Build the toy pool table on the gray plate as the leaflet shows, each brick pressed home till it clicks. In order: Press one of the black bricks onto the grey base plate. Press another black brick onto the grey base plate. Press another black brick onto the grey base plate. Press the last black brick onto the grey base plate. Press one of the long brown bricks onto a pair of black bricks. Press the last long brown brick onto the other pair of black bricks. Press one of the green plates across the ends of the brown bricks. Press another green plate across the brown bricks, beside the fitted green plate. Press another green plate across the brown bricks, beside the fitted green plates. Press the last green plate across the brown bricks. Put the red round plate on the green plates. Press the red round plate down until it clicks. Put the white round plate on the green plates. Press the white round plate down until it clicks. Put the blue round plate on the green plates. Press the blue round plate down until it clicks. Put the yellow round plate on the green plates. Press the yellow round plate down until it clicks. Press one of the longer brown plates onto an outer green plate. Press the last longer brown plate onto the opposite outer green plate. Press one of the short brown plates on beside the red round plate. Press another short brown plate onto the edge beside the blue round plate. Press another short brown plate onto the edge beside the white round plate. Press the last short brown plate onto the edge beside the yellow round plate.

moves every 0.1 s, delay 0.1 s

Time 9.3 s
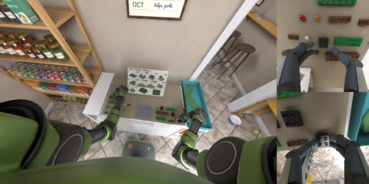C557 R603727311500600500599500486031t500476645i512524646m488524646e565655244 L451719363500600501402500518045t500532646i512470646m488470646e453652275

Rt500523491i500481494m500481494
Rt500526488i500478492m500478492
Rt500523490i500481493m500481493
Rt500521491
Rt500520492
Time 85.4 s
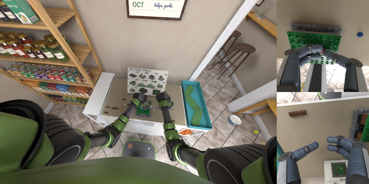C557 R564709333500600500401500512019t500482630i512517631m488517631e556655249 L520718339500600500599500489003t500510629i512491631m488489631e458654267

hold
Li500501499m500502500
Li500502498m500501500
hold
hold
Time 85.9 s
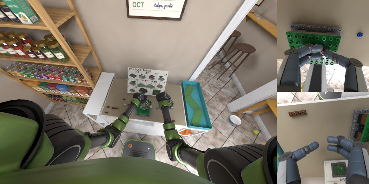C557 R564709334500600500401500512019t500482630i512517631m488517631e556655250 L520718340500600500599500489002t500510629i512491631m488490630e459654267

L500499499
L500497499
L500499499
L500501499t500498499i500500501
L500504499
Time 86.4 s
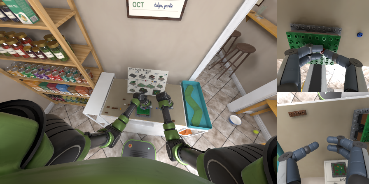C557 R564709334500600500401500512019t500482630i512517631m488517631e556655250 L520718339500600500599500489002t500510629i512492630m488490630e459654267

L500505499
Li500501499m500502499
hold
hold
L498502499t500499500m500502499
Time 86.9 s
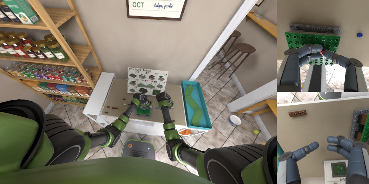C557 R564709334500600500401500512019t500482630i512517631m488517631e556655250 L520719340500600500599500489002t500509628i512491631m488489631e459654268

L498499499t500499500i500500501m500499500
L498497498t500501500i500498501m500498501
L499496498t500502500i500496501m500496501
L499492499t500504499i500495500m500495500
L499489499t500502500m500497500
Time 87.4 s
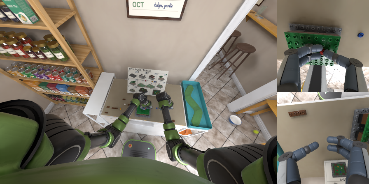C557 R564709333500600500401500512019t500482630i512517631m488517631e556655249 L520719339500600500599500490004t500510628i512490631m488488631e458654267

L494491500t500503501i500497500m500499500
L489495500
L490501500
L494505499
L497506499
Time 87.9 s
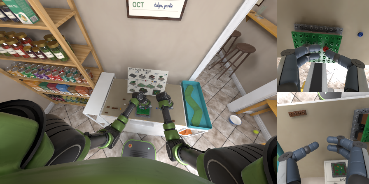C557 R564709333500600500401500512019t500482630i512517631m488517631e556655250 L517716340500600500599500490011t500514629i512486631m488485631e457654266

L498506499t500501501
L498507499
L498507499
L498507499
Lt500503503
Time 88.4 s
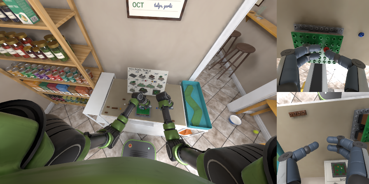C557 R564709334500600500401500512019t500482630i512517631m488517631e556655250 L517717340501600500599499489010t500513627i512486631m488486631e457654267

Lt500503504
hold
Lt500504505
hold
L497508499t500505506
L497510499
L497511499t500506506
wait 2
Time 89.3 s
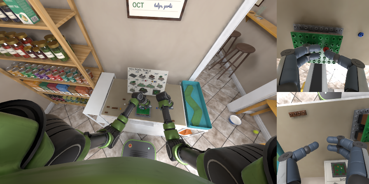C557 R564709334500600500401500512019t500482630i512517631m488517631e556655251 L518717341501600501599499489010t500513628i512486631m488486631e458654268

L497513499t500508507
L497515499
hold
Lt500510508
hold
Lt500511509
Lt500512509
hold
L496513499t500513510
L496509499t500514510
L496506498t500514510
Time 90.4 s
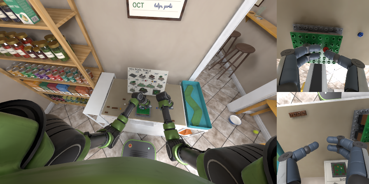C557 R564709334500600500401500512019t500482630i512517631m488517631e556655251 L518717341502600501599498489010t500513627i512486631m488486631e458654268

L497505498t500514510
L498506497t500510507
L499502497t500502502
L499502495t500499500
Lt500498499
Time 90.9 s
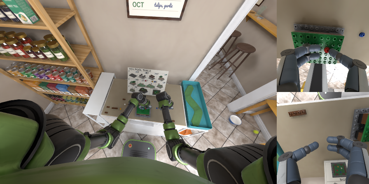C557 R564709334500600500401500512019t500482630i512517631m488517631e556655250 L517717340501600500599499489020t500523636i512486631m488486631e457654266

L499502495t500496498
Lt500495497
Lt500494496
Lt500494496
Lt500495496
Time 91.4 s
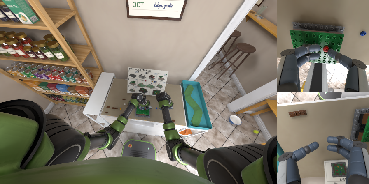C557 R564709334500600500401500512019t500482630i512517631m488517631e556655250 L517718338500600500599500490016t500519633i512486631m488486631e457654265

L499500499t500496497
hold
Lt500497498
hold
hold
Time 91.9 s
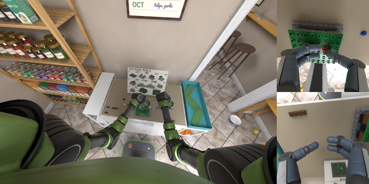C557 R564709334500600500401500512019t500482630i512517631m488517631e556655250 L517718338500600500599500490012t500514629i512486631m488486631e457654265

L499500499t500499500
L499500499t500501501
Lt500502502
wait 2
Lt500502501
hold
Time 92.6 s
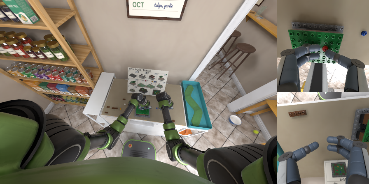C557 R564709334500600500401500512019t500482630i512517631m488517631e556655250 L517718338500600500599500490011t500514629i512486631m488486631e457654265

Lt500502501
L500497499
L499495499
L498494500
L497494501t500499500
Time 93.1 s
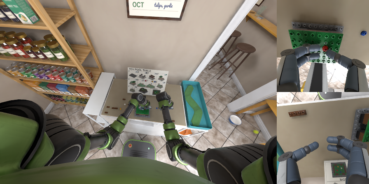C557 R564709334500600500401500512019t500482630i512517631m488517631e556655250 L517717338500600500599500490013t500516630i512486631m488486631e457654265

L496496503
L495498503
L496500502
hold
hold
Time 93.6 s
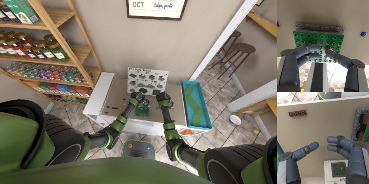C557 R564709334500600500401500512019t500482630i512517631m488517631e556655250 L515716339500600500599500490012t500515630i512486631m488486631e457654265

hold
L500500499
L500501498
L499504498
L499507498
L499509498
L499510498t500501500
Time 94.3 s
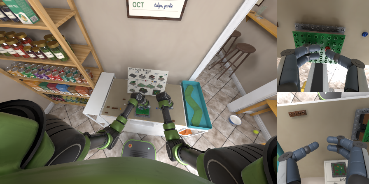C557 R564709334500600500401500512019t500482630i512517631m488517631e556655250 L515717339500600500599500490011t500514629i512486631m488486631e457654265

hold
Lt500503502
hold
Lt500504505
hold
Lt500505506
R498498505501505500500 L497505498t500513506i500494500m500494500
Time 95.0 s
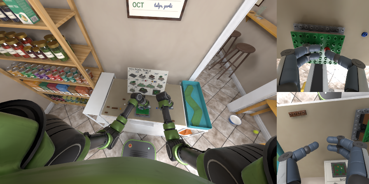C557 R564709334500600500401500512019t500482630i512517631m488517631e556655250 L516718340501600501599499489010t500513627i512486631m488486631e457654266

R497496516504514500500 L497502498t500514506
R495495529512525501500 L498501498t500515506
R493496539522536503500 L500501498t500515506
R492498546527545507500 L497498499499499501500t500513505
R490499549525554512500 L491492501500498501500t500504501
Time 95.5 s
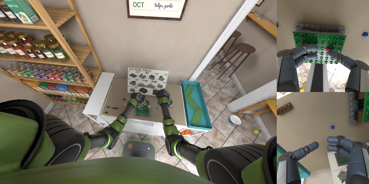C557 R563708344500599516409494541019t500482630i512517631m488517631e556654255 L515718339501600500599499490029t500526632i512480631m488480631e457654265

R489501546519559517500 L477487506500495501500t500497498
R488502538512563521500 L461490513500492500500t500493497
R488505525506563524500 L445495519500489500500t500500498i500503500m500503500
R488508509502564526500 L435500522500487500500t500494499
R488512492499563526500 L430503524500485500500t500497498i500501499m500501499
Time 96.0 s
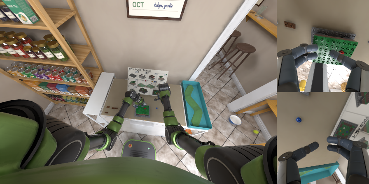C557 R557709361500593538476463590019t500482630i512517631m488517631e556650268 L501715344500600500600500500027t500525630i512481631m488481631e454655263

R487516476496563526500 L429506524500485501500t500495498i500501499m500501499
R488519467488559521500 L432510523500486501500t500499500
R489521467476551515500 L438514521501487501500t500498500i500502500m500502500
R492523472470541509500 L448518518501489501500
R494527478473531505500 L460521514500491501500t500499500i500500501m500500501
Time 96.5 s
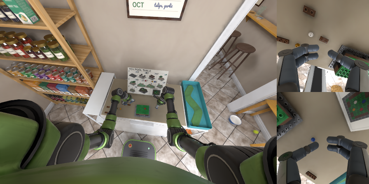C557 R553717352500598522561483577019t500482630i512517631m488517631e559651266 L473719354501600500598499520020t500520629i512483630m488483630e450655265

R496527484481521502500 L474522509500494501500t500498500i500501500m500501500
R498524489490512501500 L486519504t500499500
R499516493 L494513501i500499500m500499500
R500509496 Li500499500m500499500
R500503498
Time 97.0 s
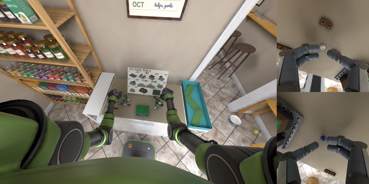C557 R551726345500600500579500562019t500482630i512517631m488517631e560648272 L464727357500600500596500526018t500519629i512483631m488483630e448654267

hold
hold
hold
hold
hold
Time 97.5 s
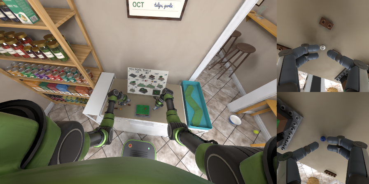C557 R551727345500600500579500562019t500482630i512517631m488517631e560648273 L464727357500600500596500527018t500519629i512483631m488483630e448654268

L501499498
hold
hold
hold
L500504499
L500509498
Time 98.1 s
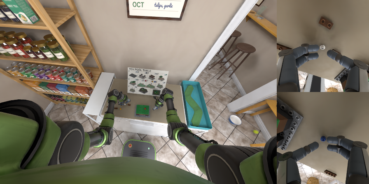C557 R551727345500600500579500562019t500482630i512517631m488517631e560648273 L464727357500600500596500526018t500519629i512483631m488483630e448654267

L500513498
L501513498
L501511499
L500508499
R500499499500501500500
